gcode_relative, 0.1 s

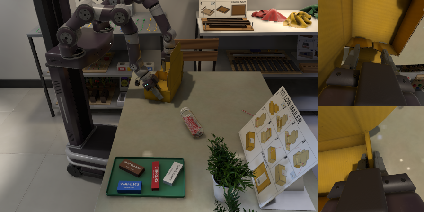R 520 -121 786, 62 -5 -78, -4 -100 3, 23. L 514 110 829, 1 0 -100, -100 3 -1, 60. Base. Camera 890 -1396 1628, -24 79 -57, 96 27 -3

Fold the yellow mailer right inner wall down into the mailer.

T1 G91 G1 X0.7 Y-0.1 Z1.0 A-2.1 B-1.0 C0.1 S23.1
T2 G91 G1 X0.0 Y0.0 Z0.0 A0.0 B0.0 C0.0 S60.2
